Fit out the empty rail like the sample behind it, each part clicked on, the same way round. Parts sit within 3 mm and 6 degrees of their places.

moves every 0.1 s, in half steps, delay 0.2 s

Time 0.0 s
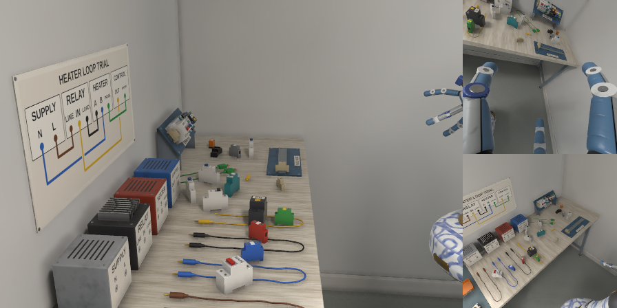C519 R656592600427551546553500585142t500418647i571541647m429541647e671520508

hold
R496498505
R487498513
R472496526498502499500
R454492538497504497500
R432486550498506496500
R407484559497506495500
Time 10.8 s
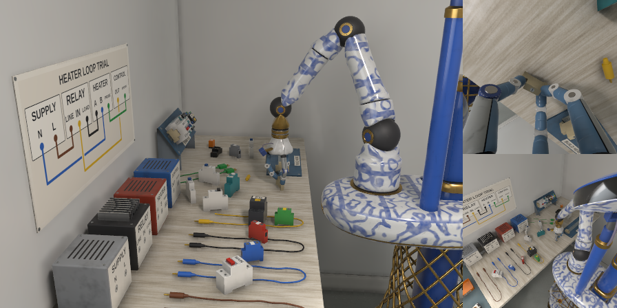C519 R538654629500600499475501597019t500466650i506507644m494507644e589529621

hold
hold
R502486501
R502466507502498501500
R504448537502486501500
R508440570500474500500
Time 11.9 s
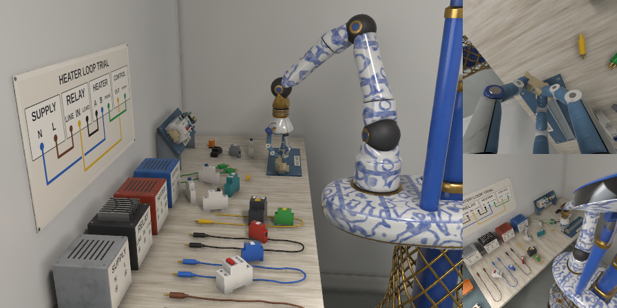C519 R541640654500600500447501585017t500470650i506508645m494508645e599529626

R515492615501458498500e518538563
R514496614501458498500e517544565
R513498615503458500500e513550564
R513500615503458500500e508554563
R514504614501458498500
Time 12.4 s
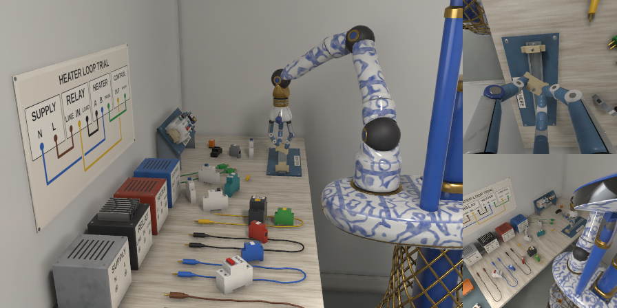C519 R544638684500600499419501559017t500470650i506508645m494508645e604540643

R511508614501458498500
R510512613501458498500
R510520613503458500500
R509528604503462500500
R505532571503474500500
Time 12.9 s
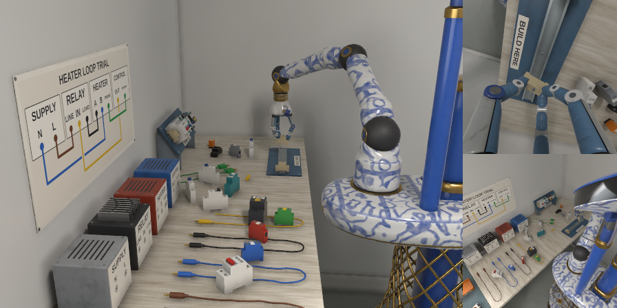C519 R548641717501600499402501521017t500470650i506508645m494508645e602558658

R502532535503486500500
R500520510
hold
hold
hold
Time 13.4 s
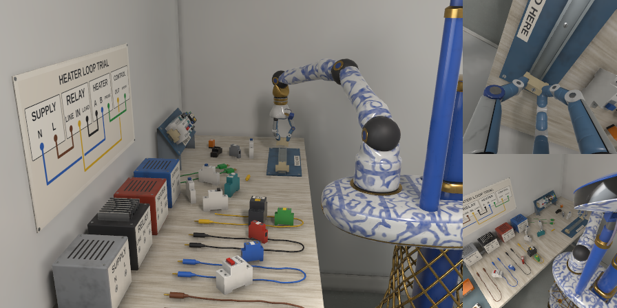C519 R548646724501600500401501512017t500470650i506508645m494508645e599567663

hold
R497506500499498494500
R496514499499498489500
R496524499498498486500
R498526499499500489500
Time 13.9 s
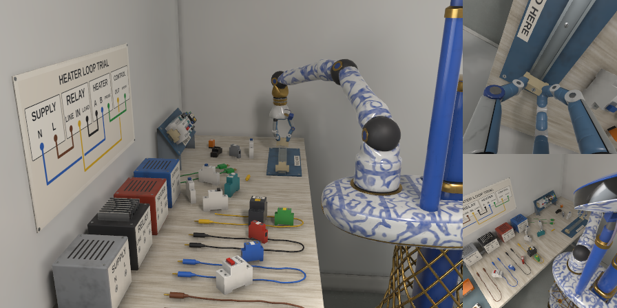C519 R548647724505600500401505511017t500470650i506508645m494508645e597568663

R501528498
R501526498e502514507
R498524499e504516508
R498526499
R498528499
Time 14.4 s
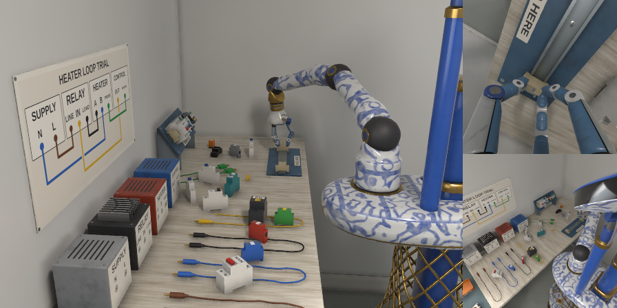C519 R548652724510599500401510511017t500470650i505508645m494508645e594572664

R498526499
R498516499
R498506499
R498498499
R498492499
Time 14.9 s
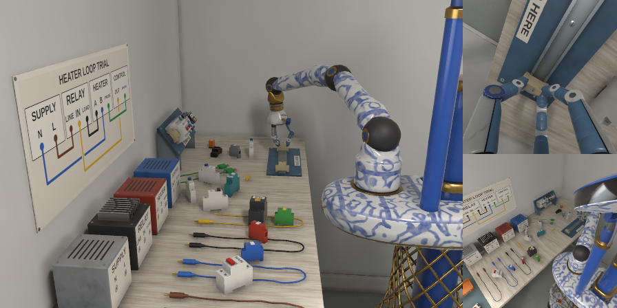C519 R548652724511599500401511511017t500469650i505508644m494508644e593572664

hold
R498492499
hold
hold
Rt500482499i501496502m499492503
Rt500466499m501487501
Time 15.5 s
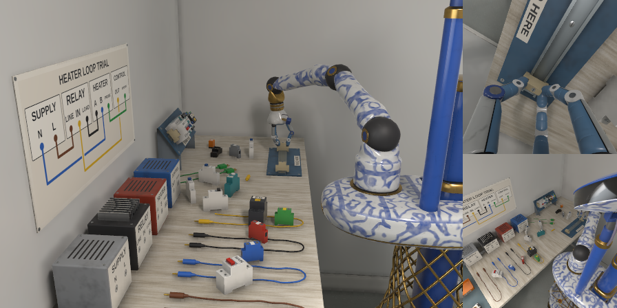C519 R548652724510600499401510511017t500470650i506508645m494508645e594572664

Rt500461498i501496501m502484499
Rt500465493i500498500m502485498
Rt500487497m502486496
Rt500501499m502488493
Rt500507502m497493496
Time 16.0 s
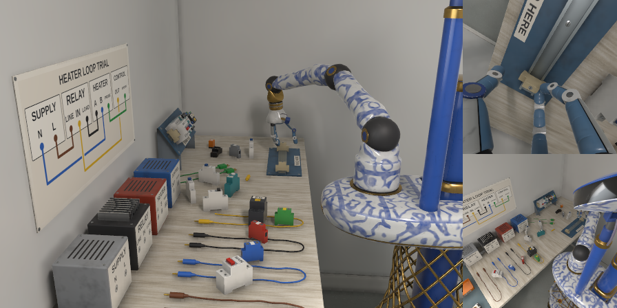C519 R547651724509600500401509511045t500424645i508504647m493502649e594572664

Rt500505501m494496497
Rt500503501m495497497
Ri499500499m498497496
Rm503497496
Ri497497498m510498497
